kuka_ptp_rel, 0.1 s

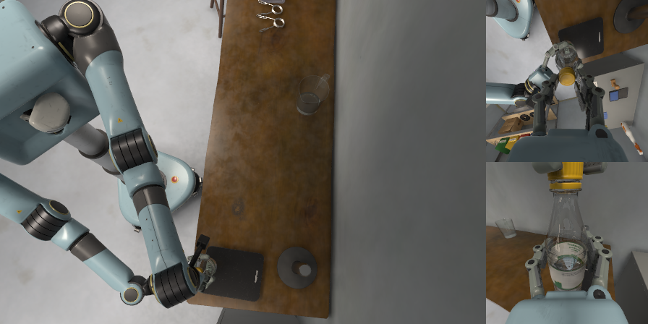R joints 42 -11 35 90 -58 75, 657 89 256, 40 92 0, 92 -40 -1, 56. L joints 76 -17 29 -5 -105 -51, 650 61 357, 0 2 -100, 91 41 1, 31. Torso joints 703. Camera 687 206 1233, -22 16 -96, 64 77 -1

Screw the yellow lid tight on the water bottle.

R: GRIP(49.7)
L: GRIP(23.4)
